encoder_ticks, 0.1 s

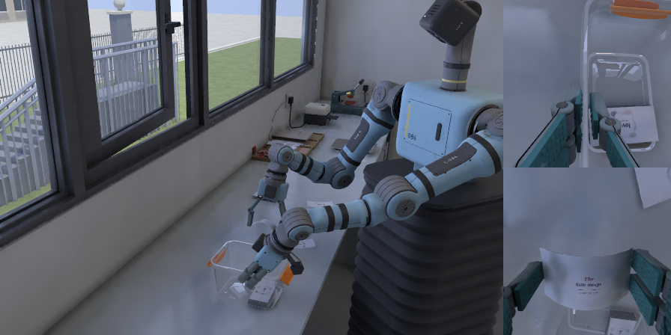R joints 17 17 103 23 -105 -43, 428 -265 91, 26 10 -96, -74 66 -13, 86. L joints 54 -15 30 17 -61 -38, 587 -25 90, 32 -46 -83, -71 -70 12, 5. Torso joints 408. Camera 1015 937 792, -38 -85 -35, -91 40 2
2242,2238,3225,2315,859,1557,86,2663,1880,2384,2239,1357,1613,5,408

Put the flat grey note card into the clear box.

2324,2163,3178,2260,854,1586,86,2663,1879,2382,2236,1361,1612,0,408
